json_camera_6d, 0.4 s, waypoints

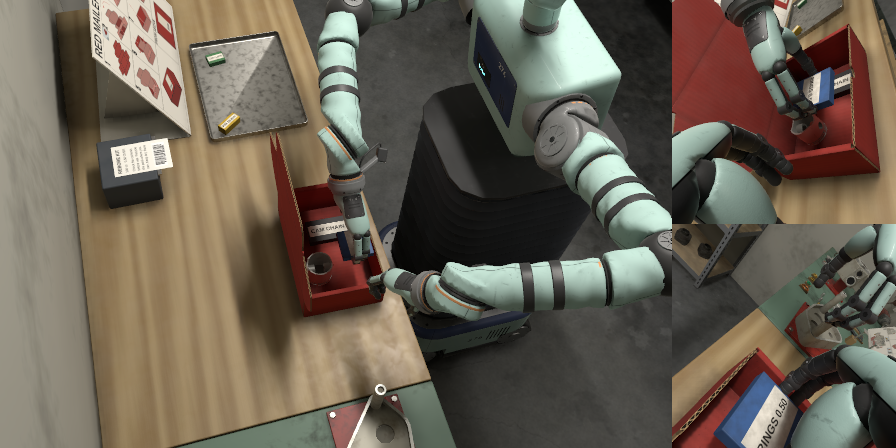R 35 32 1288, -7 53 84, 24 83 -50, 52, tips 13 8 104, 17 72 105, 3 73 105. L 102 131 1183, -6 53 84, 80 53 -28, 48, tips 13 -9 105, 18 -70 105, 3 -70 105. Base. Camera 1216, 6 -53 -85
{"right": {"position": [0.035, 0.032, 1.288], "rotation": [0.969, -0.168, 0.183, 0.239, 0.830, -0.505], "gripper": 0.052, "thumb": [0.013, 0.008, 0.104], "index": [0.017, 0.072, 0.105], "middle": [0.003, 0.073, 0.105]}, "left": {"position": [0.102, 0.131, 1.183], "rotation": [0.591, -0.663, 0.460, 0.804, 0.526, -0.276], "gripper": 0.048, "thumb": [0.013, -0.009, 0.105], "index": [0.018, -0.070, 0.105], "middle": [0.003, -0.070, 0.105]}, "base": [0.000, 0.000, 0.000]}

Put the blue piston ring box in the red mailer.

{"right": {"position": [0.032, 0.057, 1.327], "rotation": [0.969, -0.168, 0.183, 0.239, 0.830, -0.504], "gripper": 0.038, "thumb": [0.014, 0.028, 0.101], "index": [0.018, 0.059, 0.104], "middle": [0.003, 0.065, 0.104]}, "left": {"position": [0.102, 0.131, 1.183], "rotation": [0.591, -0.663, 0.460, 0.804, 0.526, -0.276], "gripper": 0.048, "thumb": [0.013, -0.009, 0.105], "index": [0.018, -0.070, 0.105], "middle": [0.004, -0.070, 0.105]}, "base": [0.000, 0.000, 0.000]}
